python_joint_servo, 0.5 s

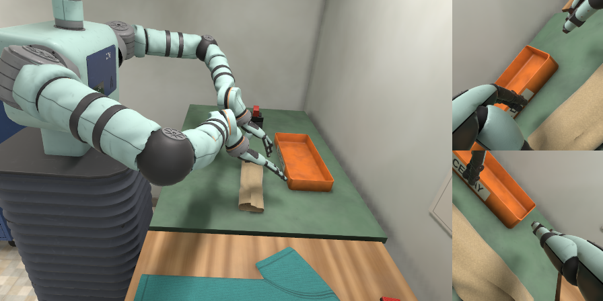R joints 72 42 -78 104 61 -89 112, 520 -78 889, 2 0 -100, 100 0 2, 25, tips 47 87 62, 22 120 82, 4 129 86. L joints 84 44 -91 101 64 -75 110, 534 82 892, -1 1 -100, -100 5 1, 81, tips 12 11 103, 18 -89 104, 4 -90 105. Torso joints 269. Base. Camera 416 -750 1357, 2 87 -49, 100 1 6
right.servo_j([1.256, 0.738, -1.354, 1.820, 1.058, -1.545, 1.960])
right.gripper.move(0.025)
right.move_thumb(0.047, 0.087, 0.062)
right.move_index(0.022, 0.120, 0.082)
right.move_middle(0.004, 0.129, 0.086)
left.servo_j([1.466, 0.763, -1.593, 1.758, 1.118, -1.303, 1.922])
left.gripper.move(0.081)
left.move_thumb(0.012, 0.011, 0.103)
left.move_index(0.018, -0.089, 0.104)
left.move_middle(0.004, -0.090, 0.105)
torso.move(0.269)
base.move(0.000, 0.000, 0.000)

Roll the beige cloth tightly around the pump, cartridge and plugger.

right.servo_j([1.258, 0.735, -1.358, 1.815, 1.060, -1.546, 1.956])
right.move_middle(0.003, 0.128, 0.087)
left.servo_j([1.456, 0.735, -1.593, 1.760, 1.090, -1.358, 2.018])
